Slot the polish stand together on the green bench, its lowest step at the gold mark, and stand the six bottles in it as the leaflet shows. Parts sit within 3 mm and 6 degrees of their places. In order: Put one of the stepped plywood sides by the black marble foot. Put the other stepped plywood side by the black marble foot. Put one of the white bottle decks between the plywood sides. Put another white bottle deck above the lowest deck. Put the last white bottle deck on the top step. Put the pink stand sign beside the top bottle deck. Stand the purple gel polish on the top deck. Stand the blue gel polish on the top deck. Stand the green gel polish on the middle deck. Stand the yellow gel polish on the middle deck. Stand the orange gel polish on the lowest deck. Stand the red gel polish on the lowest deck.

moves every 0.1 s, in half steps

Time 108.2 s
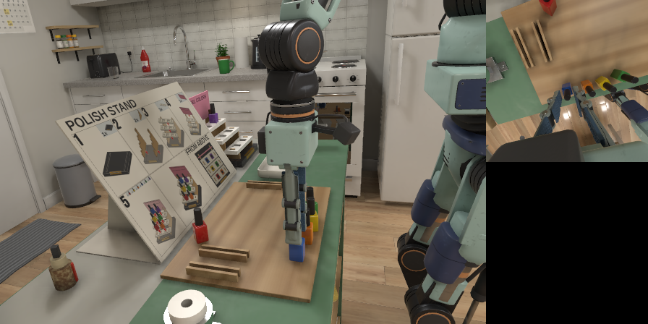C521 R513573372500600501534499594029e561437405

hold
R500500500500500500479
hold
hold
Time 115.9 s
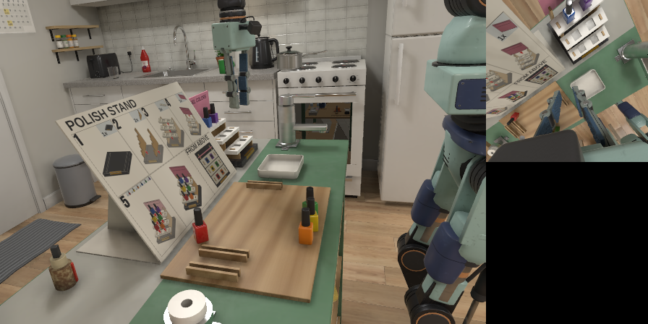C521 R494536467500600502563499578029e565417452

R550524408498514500500
R548526410500512498500
R546528408500512498500
R546530410498512500500
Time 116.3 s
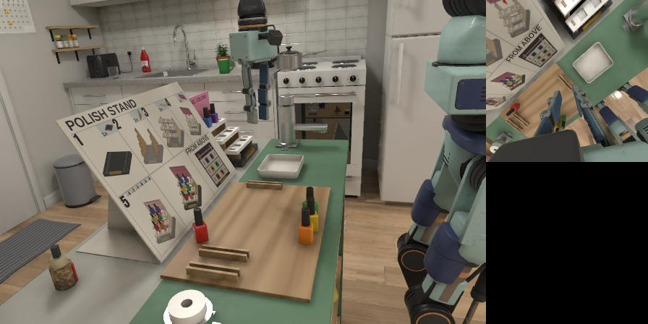C521 R505542447500600502570499571029e570413443

R546530410498512500500
R546532410498514500500
R544534409498514500500
R543536411500514500500
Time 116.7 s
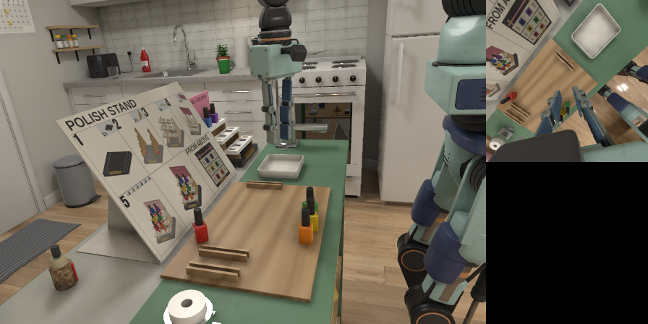C521 R515549427500600501577500564029e572413433

R541536413500514498500
R538536423498514498500
R532536436498514500500
R523534451500512500500
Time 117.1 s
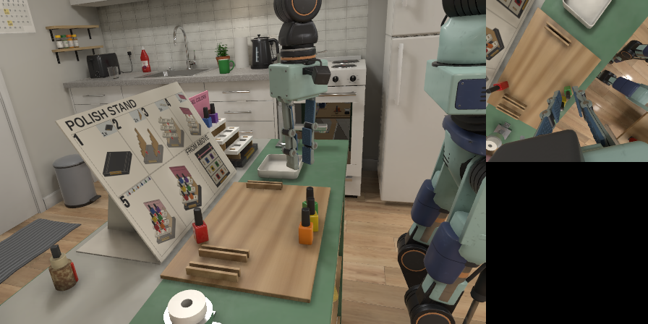C521 R523557410500600501584499555029e572416422

R517530464500508500500
R507526479
R503520492498502500500
R500510498
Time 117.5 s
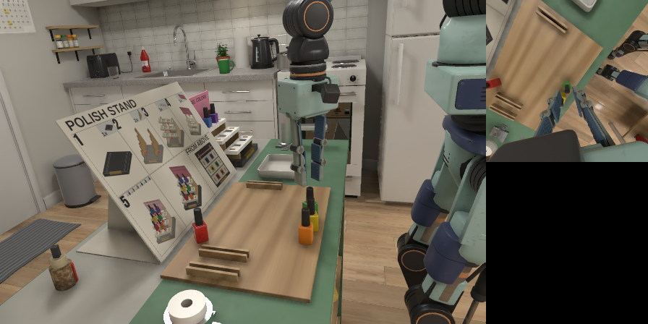C521 R525563405501600501586499551029e570419418

hold
hold
R500514500
R500530500500498500500
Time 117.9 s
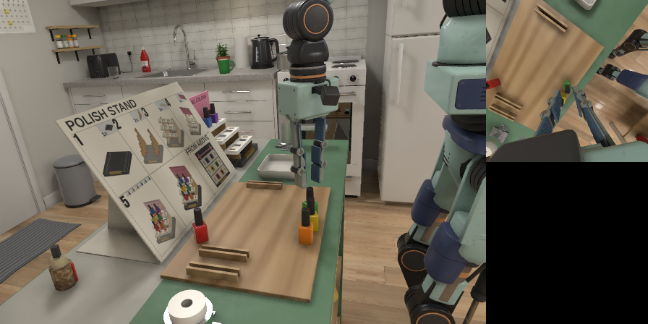C521 R525564405500600501586499551029e569420417

R500534500
R500530500
R502524500
R500520500
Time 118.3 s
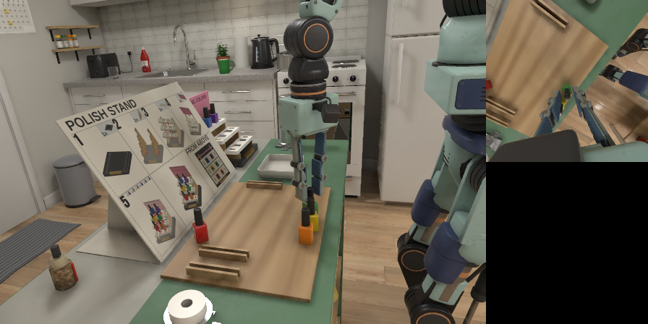C521 R525572405501600501585499552029e565424416

R500510500
hold
hold
R500500500500500500479
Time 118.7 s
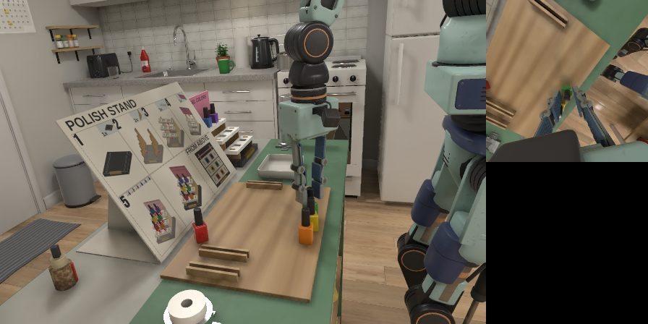C521 R525573405501600501585499552029e564425416

hold
hold
hold
hold
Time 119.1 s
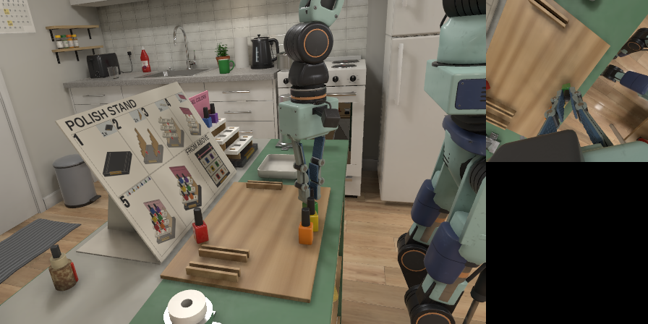C521 R525573405501600501585499552014e564425416

hold
hold
hold
R499482506500498500500
R495464519500494500500
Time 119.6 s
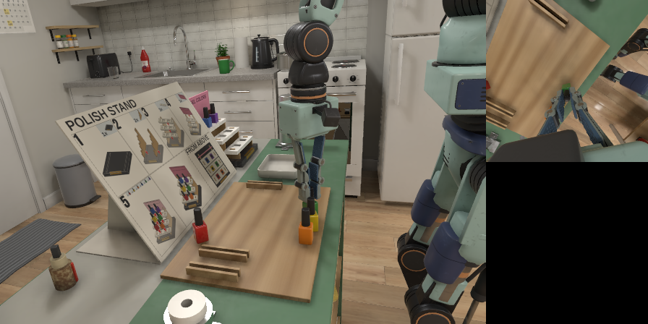C521 R525572405501600501585499552014e565424416

R485456548500488500500
R477458575500482500500
R470462593500482500500
R467466598500484500500
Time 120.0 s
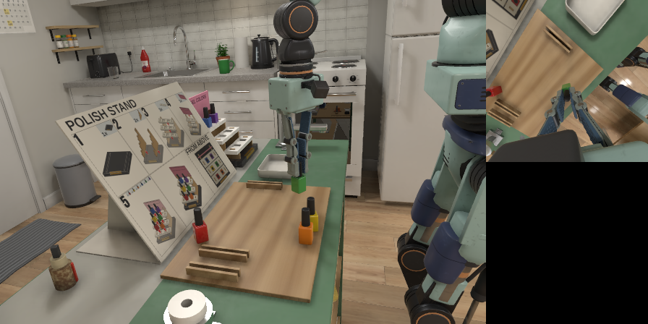C521 R521562420500600501579500562014e567418428

R465470600500486498500
R465474602500486498500
R463476602502486500500
R463476602502486500500
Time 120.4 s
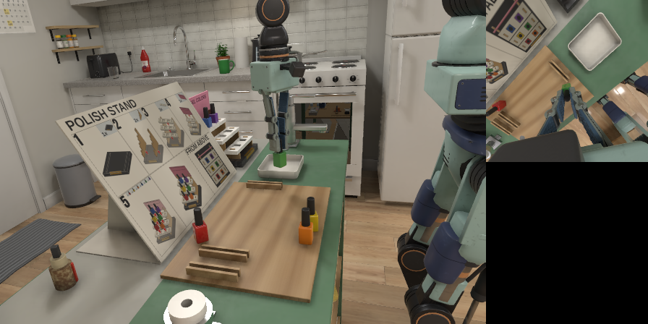C521 R513556442501600500571499570014e566417442

R459476599502486500500
R457478599500486500500
R457480599500486502500
R457482599502486502500
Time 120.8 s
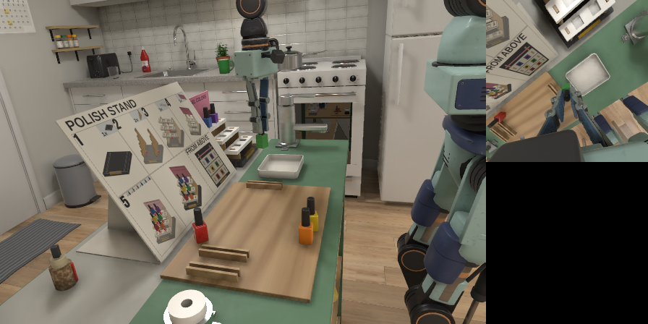C521 R505552461501600500564499577014e564418454

R455482598502484500500
R453484598500484500500
R453488600500484500500
R455490598502484502500
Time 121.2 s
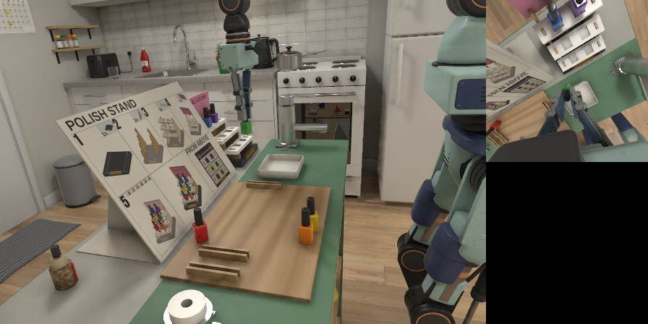C521 R494548486502600500553499585014e559424466

R455492598502482502500
R455496597500482502500
R460504591500482500500
R467510576502482500500
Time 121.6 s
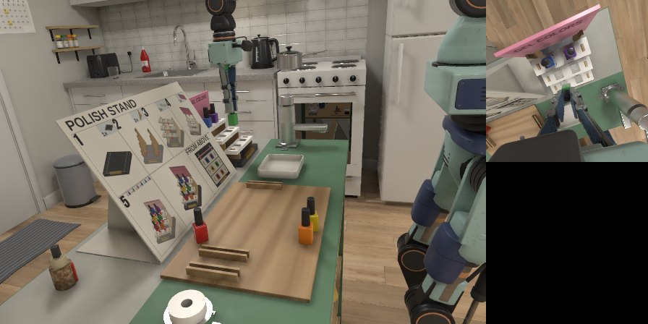C521 R484547507502600499541500591014e554435478

R473516559502484502500
R481520544502486502500
R490522525
R495518509
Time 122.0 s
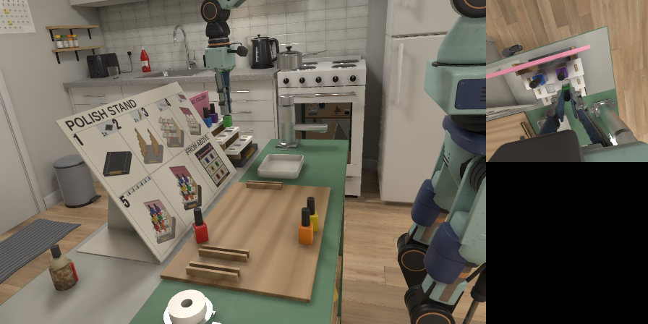C521 R480551517501600500532499595014e551444484

R498510502
hold
hold
hold
R500502500
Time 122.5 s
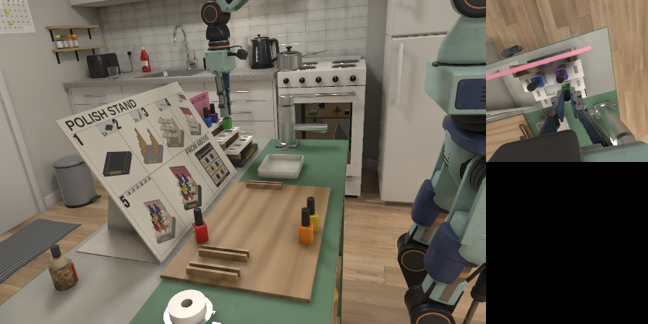C521 R480553517501600501532499595014e551445484

R500504500
R502508500498500502500
R500510500
R500510500
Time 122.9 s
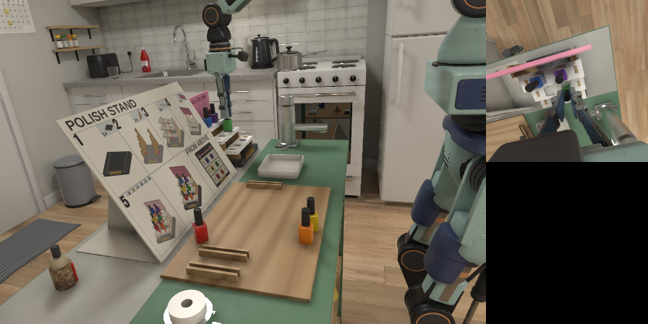C521 R480554518500600499532500595014e551445484

R500510500
R500510500
R500510500
R500508500
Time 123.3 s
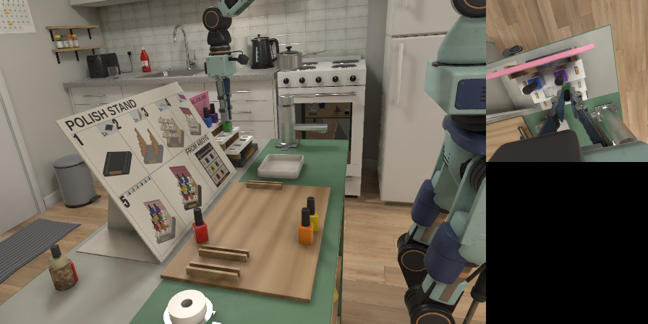C521 R480556518500600499532500595014e551446485

hold
hold
R500504500500500500515
hold
